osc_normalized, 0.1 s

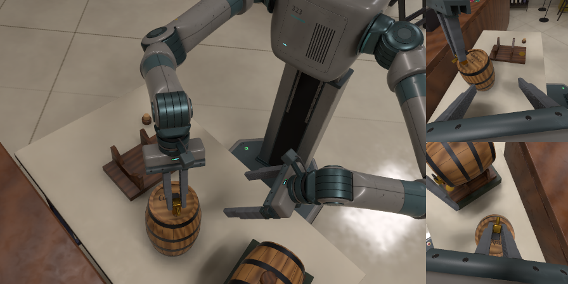R 780 22 248, 17 20 -97, 77 -64 0, 21. L 652 124 233, 11 -70 -71, -99 -16 0, 112. Base. Camera 1166 328 1101, -54 -32 -78, -59 80 8

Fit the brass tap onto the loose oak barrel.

[-0.002, 0.003, -0.025, 0.000, 0.000, 0.000, 0.99, 0.000, 0.000, 0.000, 0.000, 0.000, 0.000, -0.74, 0.000, 0.000, 0.000]
